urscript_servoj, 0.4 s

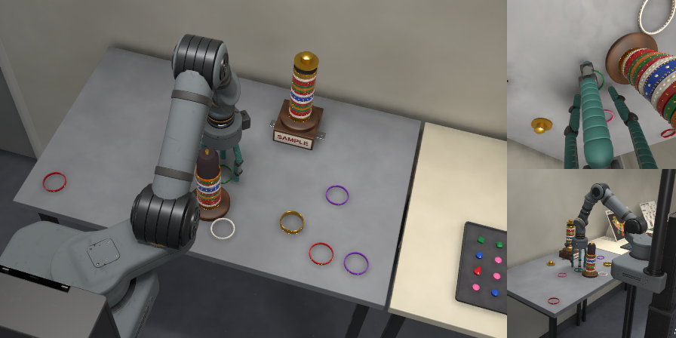R joints 42 -45 49 108 -6 27 72, 538 -87 27, 0 0 -100, -97 -22 0, 76. Torso joints 782. Base. Camera -396 -417 1388, 57 15 -81, 29 -96 3
servoj([0.7399, -0.7881, 0.8495, 1.8858, -0.1095, 0.4744, 1.2634])
rq_move(104)
set_torso([0.782])
set_base([0.000, 0.000, 0.0000])

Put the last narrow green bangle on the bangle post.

servoj([0.7395, -0.7874, 0.8781, 1.8810, -0.1016, 0.4453, 1.2702])
rq_move(145)
